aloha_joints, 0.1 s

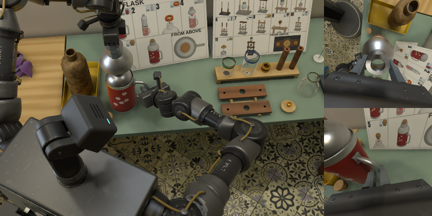R joints 72 15 -97 95 -20 -29 -93, 573 106 105, 45 69 -57, 84 -55 0, 12. L joints 131 20 -120 97 -71 36 103, 532 191 344, 0 0 -100, 86 50 0, 58. Torso joints 706. Base. Camera -149 -326 1320, 47 23 -85, 44 -90 0
[2.282, 0.352, -2.102, 1.691, -1.242, 0.625, 1.790, 0.53, 1.252, 0.259, -1.696, 1.661, -0.346, -0.505, -1.628, 0.11, 0.706, 0.000, 0.000, 0.000]

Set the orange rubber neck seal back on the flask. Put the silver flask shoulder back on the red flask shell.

[2.235, 0.363, -2.098, 1.719, -1.220, 0.570, 1.817, 0.44, 1.253, 0.259, -1.696, 1.662, -0.346, -0.507, -1.629, 0.00, 0.706, 0.000, 0.000, 0.000]
